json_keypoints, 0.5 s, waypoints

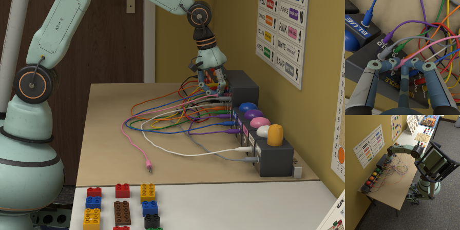R 497 -214 834, 24 -10 -97, 9 99 -8, 7, tips 0 -13 145, 8 9 144, -3 9 142. Base. Camera -372 -1710 1292, 41 86 -29, 90 -43 1
{"arm": {"points": [468.2, -202.5, 949.8, 495.7, -227.7, 835.0, 498.1, -201.1, 832.9], "thumb": [0.0, -13.4, 145.4], "index": [7.8, 8.9, 143.7], "middle": [-2.7, 8.6, 142.0]}, "base": [0.0, 0.0, 0.000]}

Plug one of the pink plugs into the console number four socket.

{"arm": {"points": [463.1, -199.9, 949.8, 494.9, -222.8, 835.9, 496.7, -202.9, 834.2], "thumb": [0.0, -17.4, 144.4], "index": [12.7, 7.9, 143.7], "middle": [-11.7, 10.6, 144.0]}, "base": [-0.1, 0.0, 0.000]}
